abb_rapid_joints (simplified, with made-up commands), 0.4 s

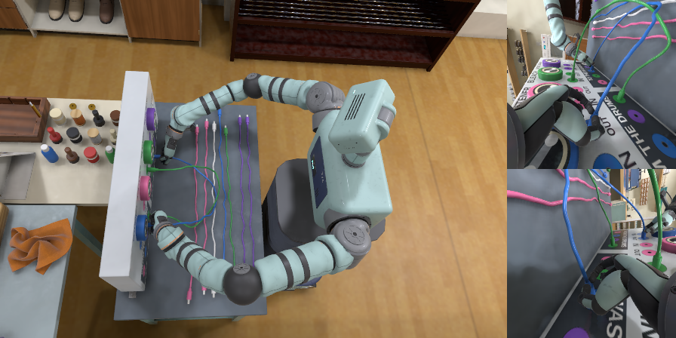R joints 44 43 -48 67 109 -44 -88, 587 -214 50, 57 0 -82, -1 100 0, 1, tips 19 29 90, 18 48 89, 6 37 53. L joints 99 44 -122 84 21 6 36, 588 94 168, 58 0 -82, 0 100 0, 1, tips 17 -29 90, 17 -48 91, 6 -37 53. Torso joints 310. Base. Camera 414 456 1382, -13 -42 -90, -99 4 12
T_ROB_R: MoveAbsJ [44.5,43.5,-48.3,66.6,109.0,-43.9,-87.6], v10, fine, tool0;
T_ROB_R: g_MoveTo 0.9;
T_ROB_R: Set_thumb [18.7,28.9,90.1];
T_ROB_R: Set_index [17.7,47.9,88.7];
T_ROB_R: Set_middle [5.7,36.9,53.3];
T_ROB_L: MoveAbsJ [99.4,44.1,-121.6,83.6,20.6,5.8,35.8], v10, fine, tool0;
T_ROB_L: g_MoveTo 0.9;
T_ROB_L: Set_thumb [17.3,-29.1,90.1];
T_ROB_L: Set_index [17.1,-48.0,90.7];
T_ROB_L: Set_middle [5.8,-37.2,53.1];
Set_torso [310.1];
Set_base [0.0,0.0,0.0];

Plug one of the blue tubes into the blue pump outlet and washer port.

T_ROB_R: MoveAbsJ [45.8,41.5,-47.6,62.4,110.5,-45.2,-89.9], v50, fine, tool0;
T_ROB_R: g_MoveTo 0.6;
T_ROB_R: Set_thumb [15.6,38.7,85.8];
T_ROB_R: Set_index [17.0,39.8,86.3];
T_ROB_L: MoveAbsJ [99.1,42.7,-122.3,80.5,20.4,7.8,35.7], v40, fine, tool0;
T_ROB_L: g_MoveTo 0.3;
T_ROB_L: Set_thumb [15.7,-38.8,85.7];
T_ROB_L: Set_index [17.3,-39.3,87.2];
T_ROB_L: Set_middle [5.8,-37.1,53.1];
Set_base [0.3,-0.1,0.0];
